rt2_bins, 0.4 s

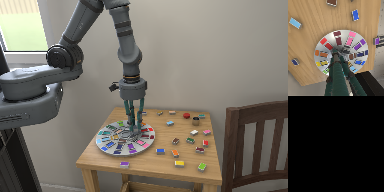R 434 -48 50, -1 1 -100, 6 -100 -1, 23. Base. Camera 307 -753 500, 22 89 -41, 97 -26 -4

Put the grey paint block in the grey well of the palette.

0 128 128 124 127 128 130 216 128 128 128
